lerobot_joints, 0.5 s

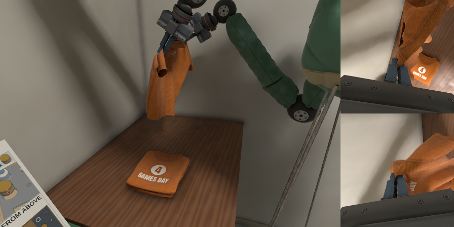R joints 17 11 -16 131 22 -82 92, 715 -86 460, 76 42 -50, -44 -24 -87, 4. L joints 120 24 -133 134 60 -73 55, 619 97 436, 53 21 -82, -69 -44 -57, 5. Torso joints 943. Base. Camera 26 563 501, 71 -59 -38, -65 -76 -4
{"right_j1.pos": 17.0, "right_j2.pos": 11.4, "right_j3.pos": -15.8, "right_j4.pos": 131.5, "right_j5.pos": 22.0, "right_j6.pos": -82.1, "right_j7.pos": 92.2, "right_grip.pos": 4, "left_j1.pos": 120.3, "left_j2.pos": 24.4, "left_j3.pos": -132.8, "left_j4.pos": 134.3, "left_j5.pos": 60.3, "left_j6.pos": -73.4, "left_j7.pos": 54.7, "left_grip.pos": 5, "t1.pos": 942.7, "forward.pos": 0.0, "left.pos": 0.0, "turn_left.pos": 0.0}

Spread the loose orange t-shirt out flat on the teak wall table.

{"right_j1.pos": 17.7, "right_j2.pos": 11.4, "right_j3.pos": -15.8, "right_j4.pos": 129.8, "right_j5.pos": 21.9, "right_j6.pos": -81.3, "right_j7.pos": 91.8, "right_grip.pos": 2, "left_j1.pos": 118.0, "left_j2.pos": 25.7, "left_j3.pos": -131.2, "left_j4.pos": 133.0, "left_j5.pos": 59.2, "left_j6.pos": -75.5, "left_j7.pos": 52.6, "left_grip.pos": 0, "t1.pos": 943.8, "forward.pos": 0.0, "left.pos": 0.0, "turn_left.pos": 0.0}
